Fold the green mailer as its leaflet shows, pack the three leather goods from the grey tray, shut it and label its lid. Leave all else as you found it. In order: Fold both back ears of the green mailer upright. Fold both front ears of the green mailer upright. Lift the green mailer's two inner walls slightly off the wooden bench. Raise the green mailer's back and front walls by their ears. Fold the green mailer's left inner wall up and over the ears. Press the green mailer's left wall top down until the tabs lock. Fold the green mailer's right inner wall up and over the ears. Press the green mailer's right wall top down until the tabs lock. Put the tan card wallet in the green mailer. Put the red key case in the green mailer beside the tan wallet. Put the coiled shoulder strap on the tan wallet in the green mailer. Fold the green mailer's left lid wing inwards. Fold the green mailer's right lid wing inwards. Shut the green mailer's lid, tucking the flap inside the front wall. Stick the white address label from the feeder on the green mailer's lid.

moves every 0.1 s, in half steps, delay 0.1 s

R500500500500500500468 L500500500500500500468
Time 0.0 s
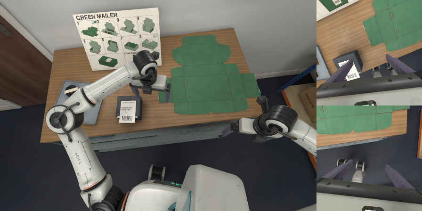C568 R578680282500600500598500482128e633624232 L482672326500600500598500482128e420617286

R500494508 L493498495
R502484523500500500460 L483496484500500500460
R502476533500500500460 L476492479500500500460
R501476537500500500460 L474492479500500500460
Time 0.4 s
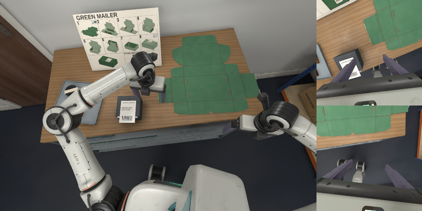C568 R578677286500600500598500482128e631623234 L479671324500600500598500482087e416617284

R503476537 L476492479500500500460
R503476535 L476492477500500500460
R501476535 L474492477498500500460
R501476535500500498460 L474492479498500500473
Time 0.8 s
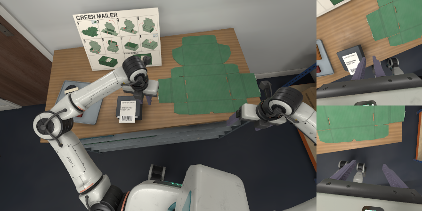C568 R579671294500600500598500482088e627621239 L473670319500600500598500482006e410617281

R501482527500500500460 L481496484
R502492513502500500460
R502500502502500500460
R500500500500500500472
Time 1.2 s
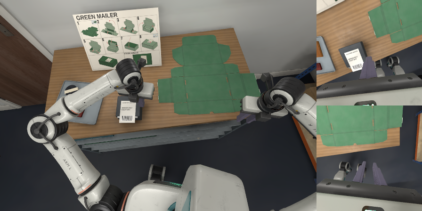C568 R579669297500600500598500482018e626620241 L471669317500600500598500482000e407618279

R500500500
L500500500
B500500497
B500500489
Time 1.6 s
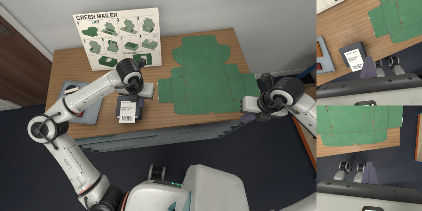C568 R579669297500600500598500482000e626620241 L471669317500600500598500482000e408618280

B500500478
R502500498 B500500466
L502500500 B500500456
B500500447
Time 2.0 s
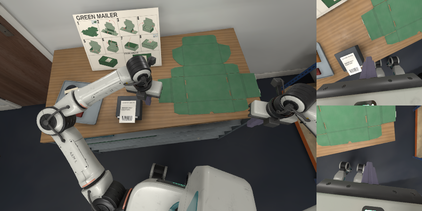C568 R588669289500600500596500473000e629620229 L483669320500600500596500473000e416617289

L502500500 B500500439
R500500498 B500500432
B500500427
B500500424
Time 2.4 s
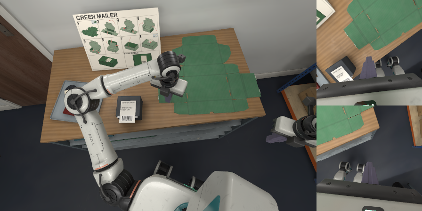C568 R605669271500600500589500454000e633620203 L508669322500600500589500454000e436617305

R502500500500502498500 B500500423
B500500423
R500500500500500500500 B500500424
B500500427
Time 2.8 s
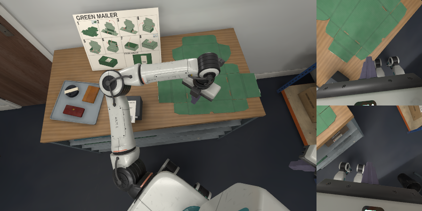C568 R619669245500600500575500434000e630620173 L536669318500600500575500434000e463617318

B500500432
B500500439
B500500446
B500500455
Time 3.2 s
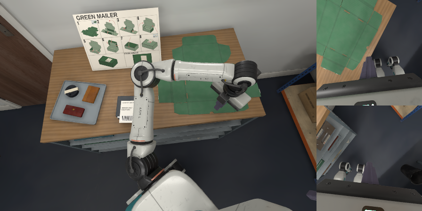C568 R626669223500600500561500421000e623620150 L558669310500600500562500421000e486617324

B500500465
R500500502 B500500477
L498500502 B500500488
R499500504 B503500496
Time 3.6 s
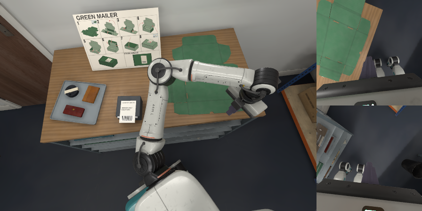C568 R628669214500600500555500417000e620620142 L567669305500600500556500417000e495617325

B512500500
B525500500
B539500500
R502502500 B549500500
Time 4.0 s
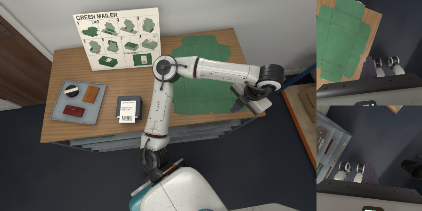C568 R635669219500600500555500416000e627620147 L575669311500600500555500417000e504617331

B556500499
B561500499
B562500499
B560500500
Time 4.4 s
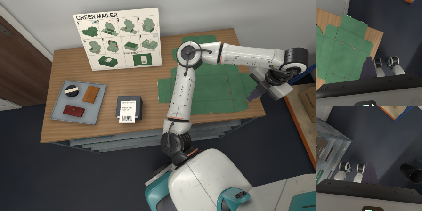C568 R654669232500600500555500416000e643620157 L594669323500600500555500417000e520617341

B554500500
B546500500
B536500499
B524500499
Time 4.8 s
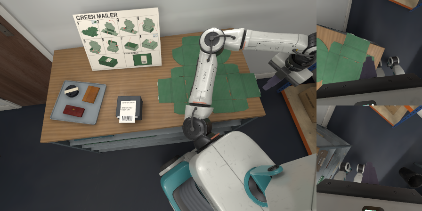C568 R675669245500600500555500416000e666620172 L614669337500600500555500417000e543618357

B511500500
B502500505
B499500513
B499500523
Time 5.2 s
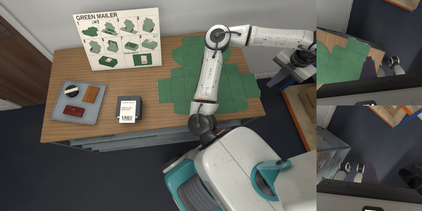C568 R677669247500600500556500417000e669620175 L616669339500600500556500417000e545617358

R502500502 L500500502 B500500534
R500500502500498500500 L498500502 B501500544
B501500552
R500500502 B500500560
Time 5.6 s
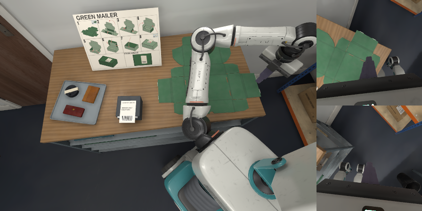C568 R674669261500600500565500424000e674620186 L603669345500600500565500424000e533618356

L498500500 B500500566
B500500571
B500500575
B500500578
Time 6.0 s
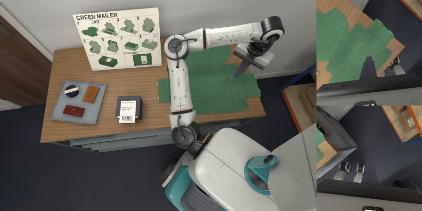C568 R666669285500600500579500439000e680620210 L578669352500600500579500439000e508618350

B500500579
B500500579
B500500577
B500500573
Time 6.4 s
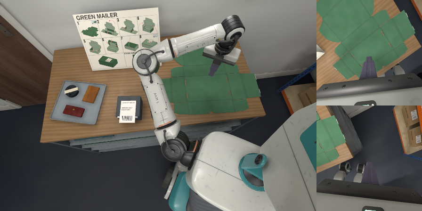C568 R647669313500600500593500462000e681620248 L545669354500600500593499462000e475618331

B500500568
B500500561
B500500554
B500500546
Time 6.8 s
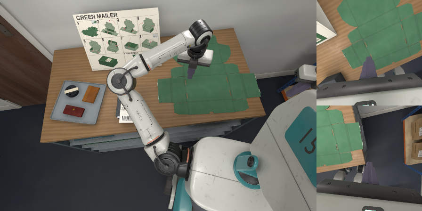C568 R630669329500600500598500481000e676620272 L522669350501600500598499480000e458618314

B500500537
B500500527
R502500498 L502500500 B500500516
L504500503
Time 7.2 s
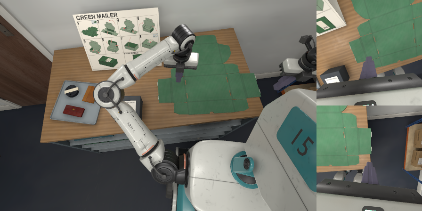C568 R622669335500600500599500489000e672620281 L512669347501600500599499489000e452618306

hold
L500500500
hold
hold
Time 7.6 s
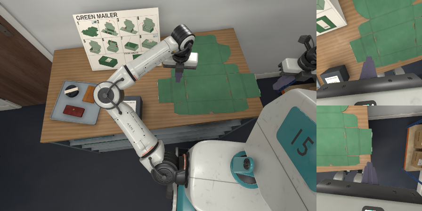C568 R622669335500600500599500489000e672620282 L512669347500600500599500489000e452618305

hold
R491520537504496501500 L488526530506496499500
R480542573510494500500 L475552558512492500500
R472552590510492500500 L468564571512488500500
R475548589512492500500 L470560570514488501500
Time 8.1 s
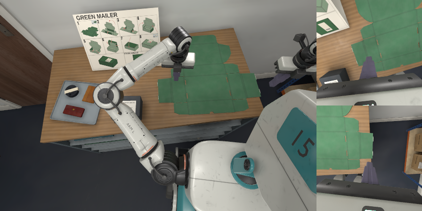C568 R619675345500600504600500492000e667622289 L509677355500600505600500493000e450622306

R477548589513492498500 L470558570516490501500
R475550589513490498500e460516539 L470560570515490499500
R475550589512490500500 L470560570515490499500
R475548589514492501500 L471558564514490501500
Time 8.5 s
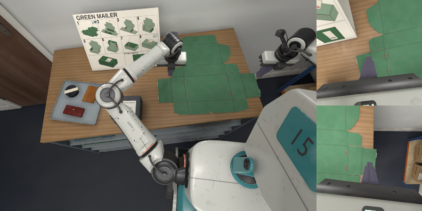C568 R614685364500599511600500499000e658627298 L503690370500599515600500501000e449628308

R475550589514492501500 L484550540510494500500e499514504
R476548583512492500500 L495542515
R486544552510496500500 L500534502
R494540519506498499500 L500528498
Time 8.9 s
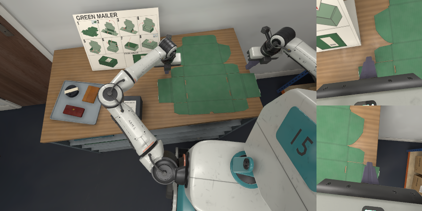C568 R610695380499598518600500504000e651632305 L500699378499598520600500505000e449631309

R499536504 L502514498
R500528500
R500516500
hold
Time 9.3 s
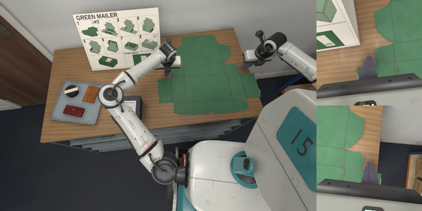C568 R609703383499598521600500505000e650636306 L500703378499598521600500505000e449632309

R500500500
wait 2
R500504500 L498504500
R500508500 L498508500
L500508500
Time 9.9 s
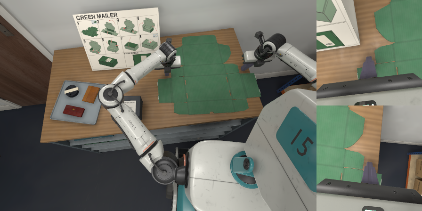C568 R609703383499598521600500505000e650636306 L500703377499598521600500505000e449632309

hold
hold
R487502502 L513502505
R477502502 L527502507
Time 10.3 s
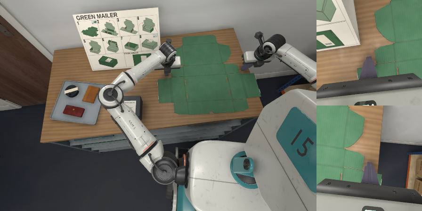C568 R609704383500598521600499505000e650636306 L500704378499598521600500505000e449633310

R473502501 L529500506
R482500501 L522500502
R486496499500500502500 L512496502
R488490500 L512490502
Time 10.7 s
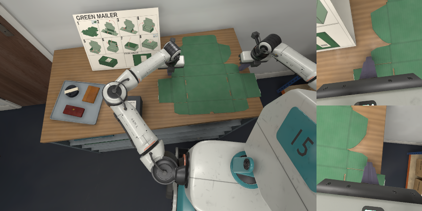C568 R606704383501598521600498504000e648636307 L504704378498598520600501505000e452632312

R486482499 L512482500
R484476499 L514474501
R480470498 L516468501
R478468498 L520466502
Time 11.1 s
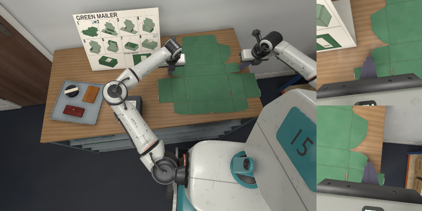C568 R605699383501598521600498504000e647634307 L505699378498598520600501505000e453630312

R472466497 L526464501
R474468497 L524468501
R506496499499500514500 L490496498500500488500
R542528502498500522500 L456528496502500478500
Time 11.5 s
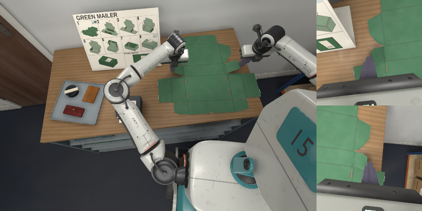C568 R602693383499598521600500505000e645631307 L507693379499598521600500505000e455628312

R542548504499500528500 L460548498503500472500
R514548501498500532500e548540483 L486548499502500470500
R488532500499500528500 L512532500501500472500
R474508499499500524500 L526508503503500474500
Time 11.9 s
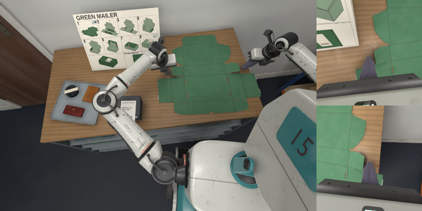C568 R608702383479596519598521504000e656639303 L501702378519596521598480505000e443636305

R472486499499500526500 L528488501503500474500
R480476498499500526500 L522476502501500474500
R474476497497500524500 L526476501501502476500
R468482498499498518500 L530480502501502482500
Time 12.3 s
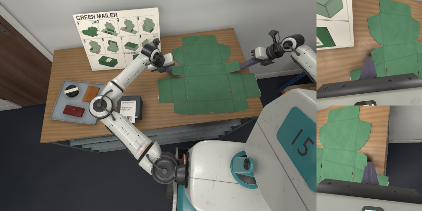C568 R604699383461590520592539504000e659643301 L506699379537590523592461505000e439640302

R458486496499498506500 L540484502501500494500e512486511
R456482498500500492500 L546482503498500508500
R446472496501500474500 L555472502497500526500
R442470497503500464500 L556468505497500536500
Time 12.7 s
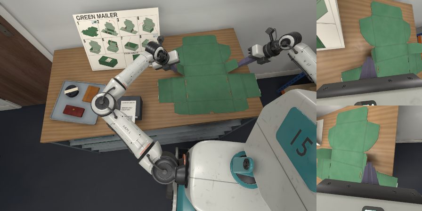C568 R594694383464592519593536504000e654640304 L516694379534592522593464505000e445635307

R440476496503500474500 L558476505499500526500
R442490497 L558490505
R443508497499500504500 L558508503501500496500
R446520496500500510500 L557522503502500488500
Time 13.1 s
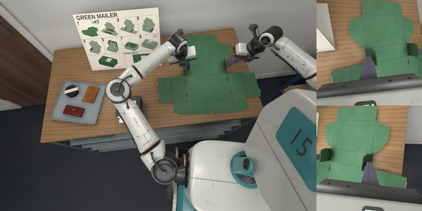C568 R582691382475595519597525505000e644635308 L527691380523595521597475505000e456630314

R454532497499500514500e497520506 L546534503503500486500
R464540497499500514500e501526506 L536540503501500486500
R476538497e504522501 L524536503
R488530500e500512500 L512528500
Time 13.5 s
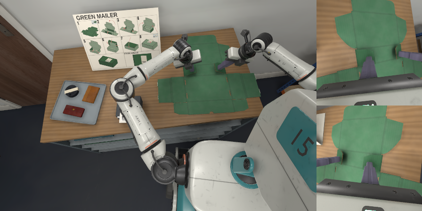C568 R573699382466592519594534504000e642640310 L537699380532592522594466505000e458635317

R496514499500500502500 L504514499
R502500498500500500500 L496502497
R522478490498498491500 L478480486496502509500
R545456476496498481500 L457458469492502519500
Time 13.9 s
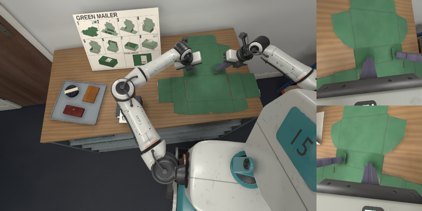C568 R573700381467592519594533505000e642640310 L537700379531592522594467505000e458635317

R564458453494498478500 L445458445492502519500
R572476432494498480500 L437476425492502519500
R576492421493500482500 L433490414493500517500e453478458
R575498417493500482500 L436496408493500517500
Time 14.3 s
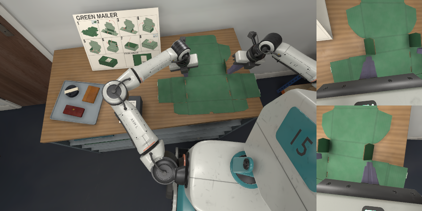C568 R586693370480597515598519505000e649633306 L524693367518597517598481505000e453630312

R572504412495498485500 L439504403491502515500
R568510409494498487500 L444512400491502513500
R563516406492500486500 L453516397491500513500
R555520403492500486500 L457520396491500513500e467504459
